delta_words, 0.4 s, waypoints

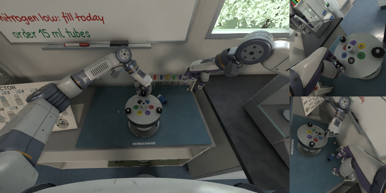R 205 339 351, 0 100 1, -78 -1 63, 22, tips 15 21 124, 15 73 126, 6 44 74, -10 40 66, -21 39 60. L -6 449 398, 1 100 -1, -92 1 39, 7, tips 27 -32 123, 15 -63 125, 7 -45 63, -10 -43 56, -22 -42 51. Base. Head 0 50. Camera 1434, 0 77 64, 100 0 0

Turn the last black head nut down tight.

R down 1 away 1 tipaway 0 open 1t500500500i500499500m500500500l501500499 L left 1 up 1 away 4 ccw 8 tipleft 1 close 7t490473488i506532485m500500500r500500499l501500500 B500500500
